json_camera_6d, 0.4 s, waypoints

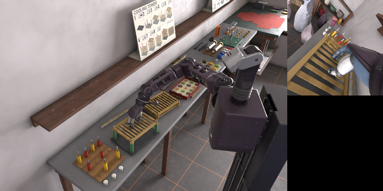R -45 157 1398, -2 80 60, -70 42 -58, 35, tips 11 16 104, 19 63 105, 5 65 105, -8 36 48, -18 35 43. Base. Camera 1090, 1 -79 -61
{"arm": {"position": [-0.045, 0.157, 1.398], "rotation": [0.715, 0.431, -0.550, -0.699, 0.421, -0.579], "gripper": 0.035, "thumb": [0.011, 0.016, 0.104], "index": [0.019, 0.063, 0.105], "middle": [0.005, 0.065, 0.105], "ring": [-0.008, 0.036, 0.048], "little": [-0.018, 0.035, 0.043]}, "base": [0.000, 0.000, 0.000]}

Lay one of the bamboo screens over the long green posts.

{"arm": {"position": [-0.045, 0.158, 1.400], "rotation": [0.715, 0.432, -0.550, -0.699, 0.421, -0.578], "gripper": 0.041, "thumb": [0.013, 0.011, 0.104], "index": [0.020, 0.067, 0.105], "middle": [0.005, 0.067, 0.105], "ring": [-0.008, 0.033, 0.054], "little": [-0.018, 0.034, 0.047]}, "base": [0.000, 0.000, 0.000]}
